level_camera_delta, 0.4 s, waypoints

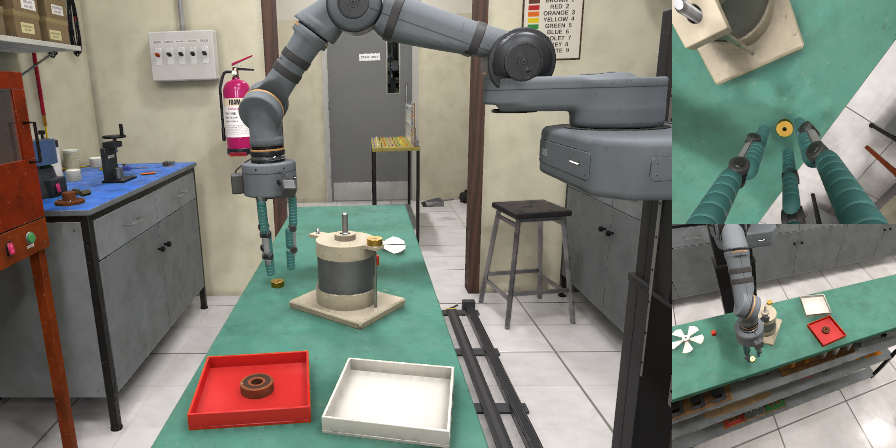R -125 325 1006, 2 100 0, -33 0 -94, 39. Base. Camera 1232, -1 24 97, 100 3 0

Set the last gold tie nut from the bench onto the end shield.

R500530500501496502500 B500500500
